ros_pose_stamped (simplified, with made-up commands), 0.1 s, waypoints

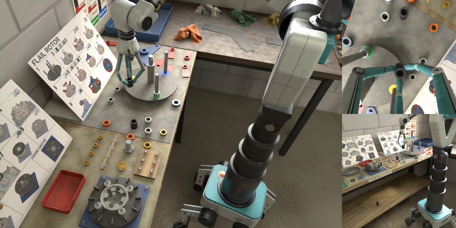R 576 28 921, 1 0 -100, 98 17 1, 21, tips 0 -15 198, 17 8 199, -14 9 199. Base. Camera 106 740 1624, 25 -64 -73, -91 -41 5
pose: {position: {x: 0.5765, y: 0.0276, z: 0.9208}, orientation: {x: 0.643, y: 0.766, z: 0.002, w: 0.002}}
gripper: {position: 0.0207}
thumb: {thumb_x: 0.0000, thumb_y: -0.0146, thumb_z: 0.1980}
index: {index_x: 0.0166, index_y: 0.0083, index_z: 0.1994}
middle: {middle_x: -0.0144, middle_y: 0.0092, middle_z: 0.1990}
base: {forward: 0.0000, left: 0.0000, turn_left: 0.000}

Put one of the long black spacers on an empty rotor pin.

pose: {position: {x: 0.5492, y: -0.0548, z: 1.0206}, orientation: {x: 0.641, y: 0.768, z: -0.002, w: 0.002}}
gripper: {position: 0.0057}
thumb: {thumb_x: 0.0000, thumb_y: -0.0016, thumb_z: 0.1935}
index: {index_x: -0.0057, index_y: -0.0037, index_z: 0.1904}
middle: {middle_x: 0.0060, middle_y: -0.0008, middle_z: 0.1911}
base: {forward: 0.0000, left: -0.0002, turn_left: 0.000}
